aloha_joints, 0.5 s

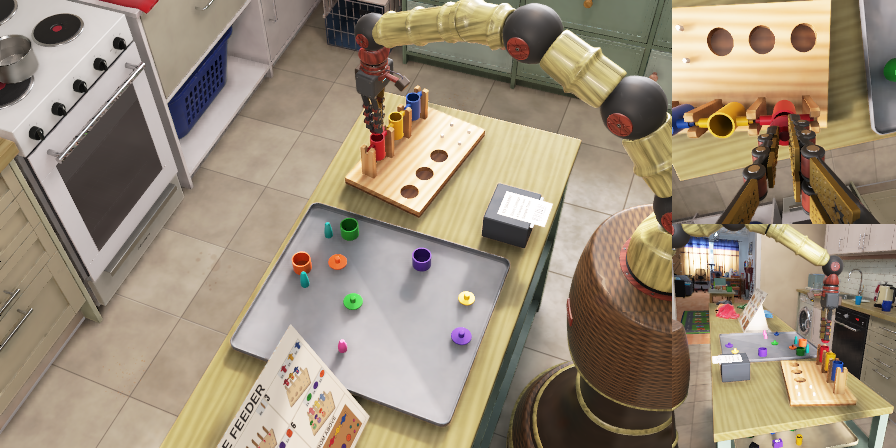R joints 36 42 19 57 0 61 -4, 643 -445 178, 0 -1 -100, 53 85 0, 10. Torso joints 249. Base. Camera 557 1012 1580, 9 -63 -77, -100 -6 -7
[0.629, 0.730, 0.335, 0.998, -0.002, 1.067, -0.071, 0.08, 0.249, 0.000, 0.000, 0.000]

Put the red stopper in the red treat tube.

[0.630, 0.750, 0.347, 0.997, -0.001, 1.036, -0.071, 0.00, 0.249, 0.000, 0.000, 0.000]
